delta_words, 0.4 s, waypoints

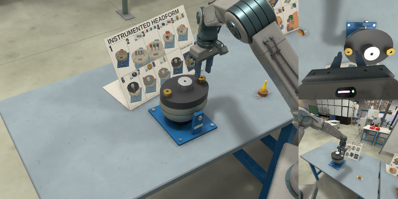R 200 872 1134, 0 100 0, -80 0 -60, 40. Base. Camera 1079, 0 66 75, 100 -1 0

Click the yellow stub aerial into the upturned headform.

R right 56 up 43 away 22 ccw 21
